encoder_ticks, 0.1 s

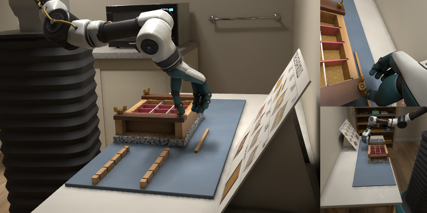R joints 36 36 57 59 -77 -58, 537 -467 109, 0 0 -100, 80 61 0, 27, tips 14 29 123, 21 71 125, 4 71 125, -13 72 122, -28 73 109. Torso joints 454. Base. Camera 584 -1546 387, -11 96 -24, 99 10 -4
2454,2456,2696,2723,1177,1390,27,14,29,123,21,71,125,4,71,125,-13,72,122,-28,73,109,454,0,0,2048

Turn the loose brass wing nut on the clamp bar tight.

2355,2479,2836,2749,1189,1475,33,13,23,124,21,72,125,4,72,125,-13,71,122,-28,74,109,454,0,0,2048
